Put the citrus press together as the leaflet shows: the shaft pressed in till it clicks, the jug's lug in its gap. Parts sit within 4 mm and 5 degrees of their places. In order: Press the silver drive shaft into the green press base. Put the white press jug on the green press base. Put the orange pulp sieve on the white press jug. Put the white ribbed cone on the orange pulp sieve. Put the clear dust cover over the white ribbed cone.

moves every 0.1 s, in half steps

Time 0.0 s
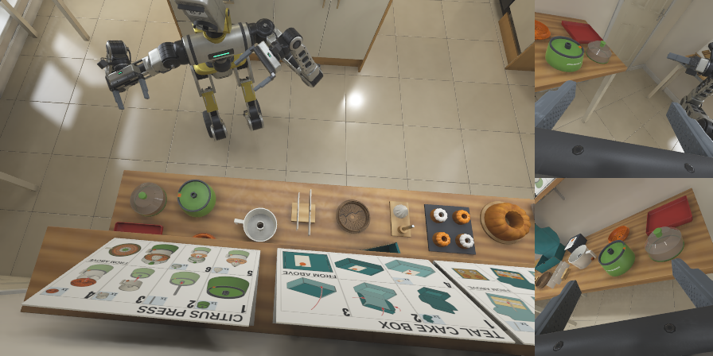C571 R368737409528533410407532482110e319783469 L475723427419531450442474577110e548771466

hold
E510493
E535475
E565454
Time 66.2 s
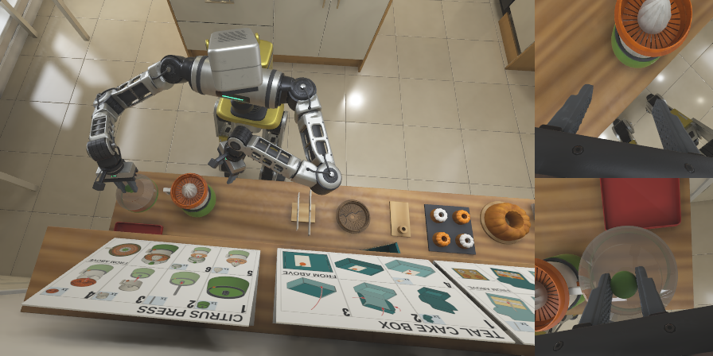C571 R373744324503595468400500493028e350729402 L457744339466593483454500589072e540709321

R570426490500466500500e499446453
R582434494500466500500e503444454
R591446498500466498500e507446457
R597456503500470498500e513458453
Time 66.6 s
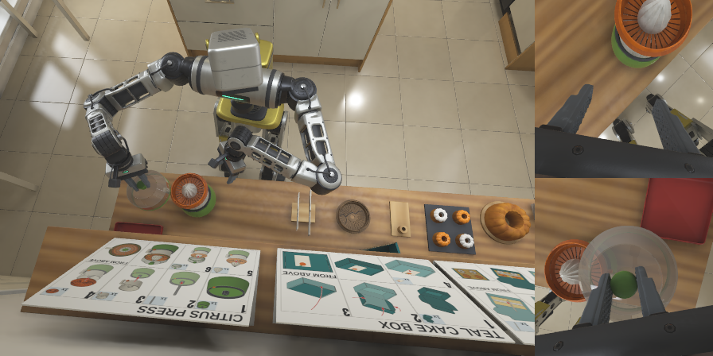C571 R392731323511595470405501468028e350716392 L457744339466593483454500589072e540709321

R600470509500476500500e517466454
R601482513500484500500e521468455
R597494517500492498500
R584504519e524488461
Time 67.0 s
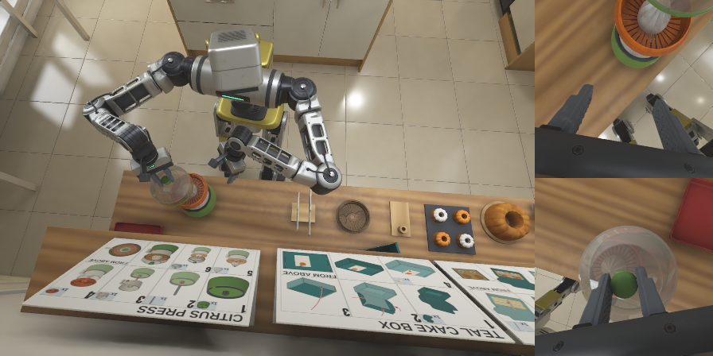C571 R413728326514595472409501458028e355710381 L457744339466593483454500589072e540709321

R560508515e513480478
R537506512
R515502506
hold
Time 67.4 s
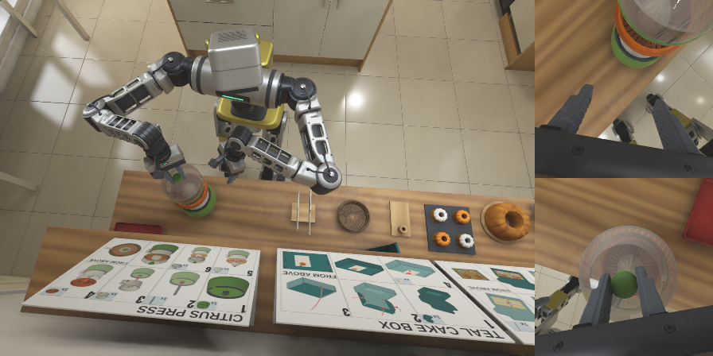C571 R420729328514595472409501458028e357708378 L457744339466593483454500589072e540709321

hold
R500510500
R498524500
R498540502498500500500
R498550502
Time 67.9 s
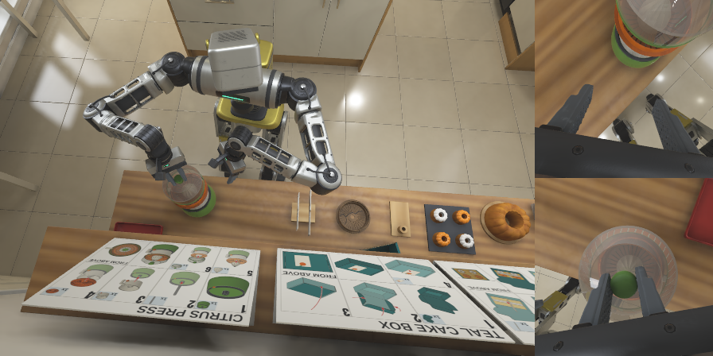C571 R420734328514595471409501458028e356711379 L457744339466593483454499589072e540709321

R498546502498500500500
R498538500
R498534500
R500530500
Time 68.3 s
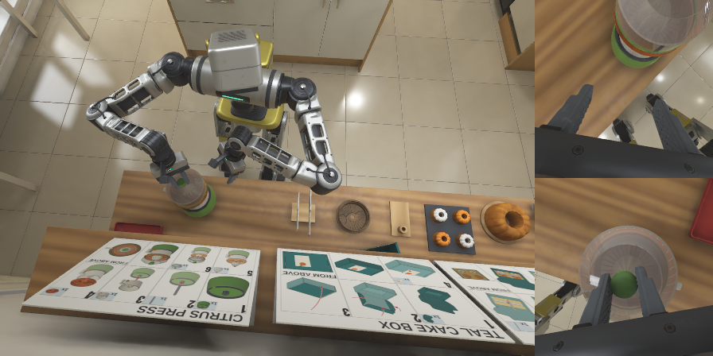C571 R420744328514594470409501458028e355715382 L457744339466593483454499589072e540709321

R500524500
R500518500
R500510500
hold
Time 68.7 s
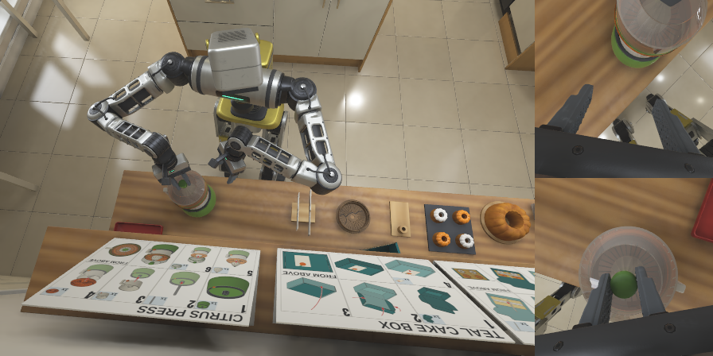C571 R420747328515594470409501458028e355717383 L457744339466593483454500589072e540709321

hold
R500506500500500500518
hold
hold
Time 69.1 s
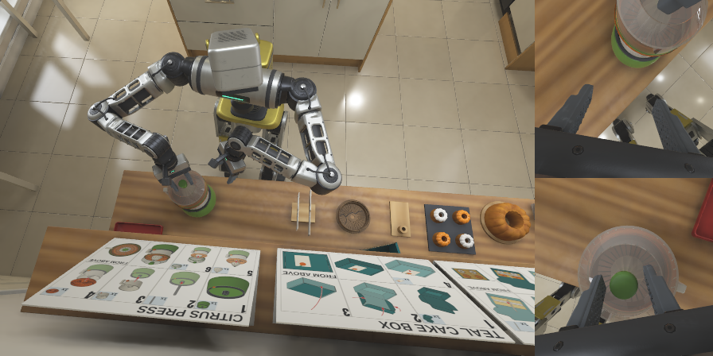C571 R420748328515594470409501458046e355717383 L457744339466593483454499589072e540709321

hold
R500494500
R500484500
R500470502
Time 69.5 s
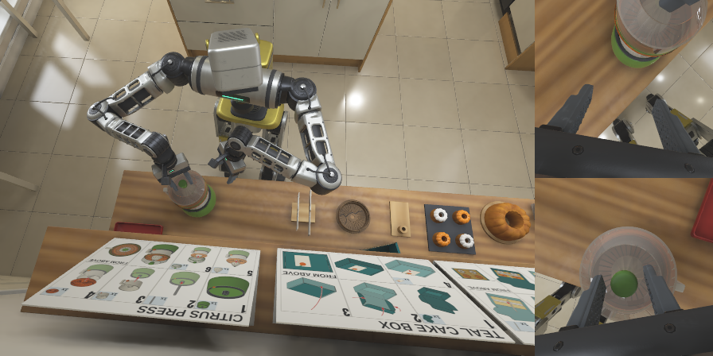C571 R420745328515594470409501458046e355716383 L457744339466593483454499589072e540709321

R495456505
R479454517502504502500
R454462537504510503500
R437472553502514500500
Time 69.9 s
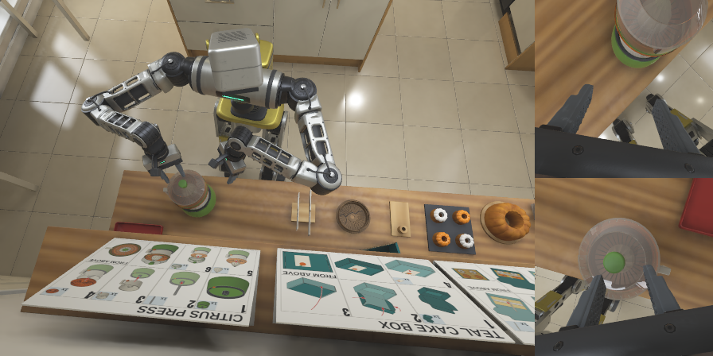C571 R413736334512595470407500463046e352712386 L457744339466593483454499589072e540709321

R426480558502516500500
R423486557502518500500
R421486555500518500500
R425488551498518500500
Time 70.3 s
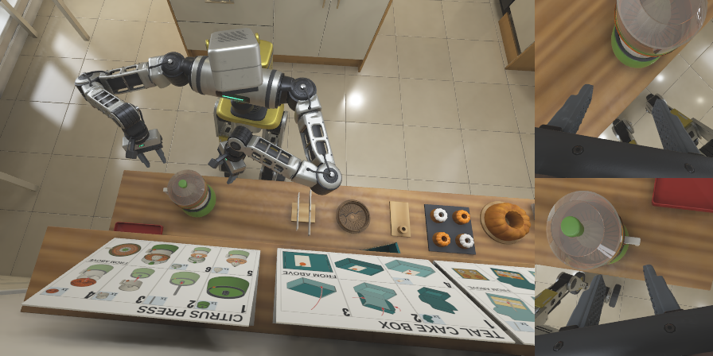C571 R396733346508595469403500476046e344709407 L457744339466593483454499589072e540709321

R432490546498514500500
R446490536500510500500
R466494523500506500500
R482498511
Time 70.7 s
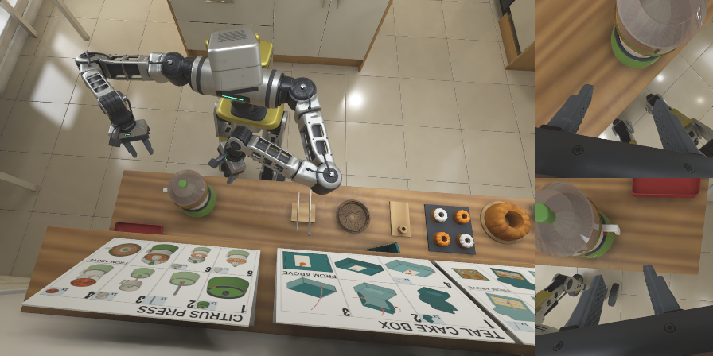C571 R386731353506594467402501482046e343705425 L457744339466593483454499589072e540709321

R493498505500502500500
hold
R500500500
hold
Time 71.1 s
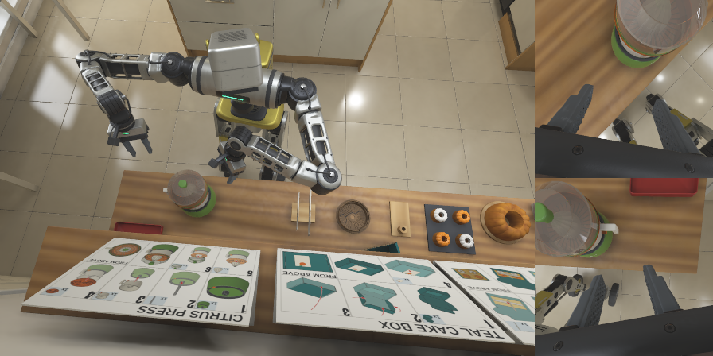C571 R385731354506594467401501483046e343705427 L457744339466593483454499589072e540709321

hold
hold
hold
hold
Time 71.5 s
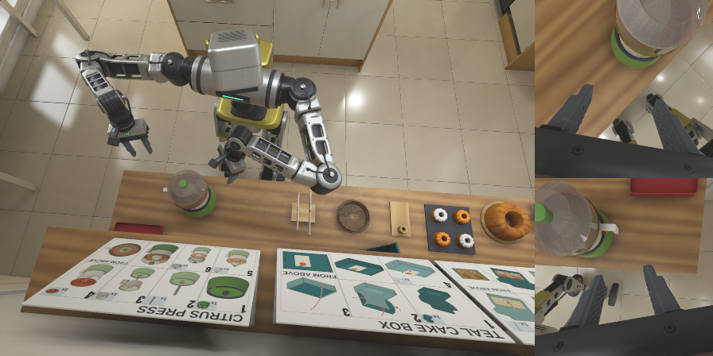C571 R385731354506594467401501483046e343705427 L457744339466593483454500589072e540709321

hold
hold
hold
hold
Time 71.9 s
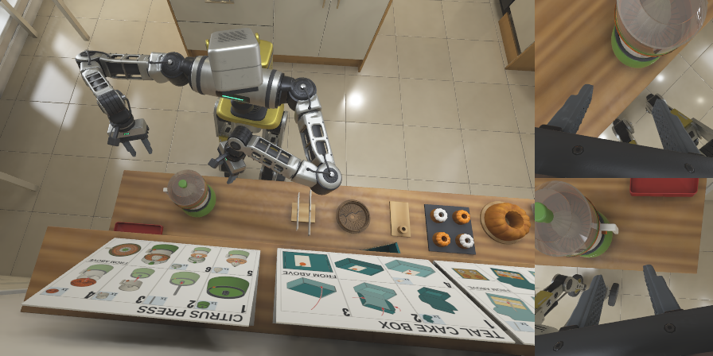C571 R385731354506594467401501483046e343705427 L457744339466593483454500589072e540709321

done
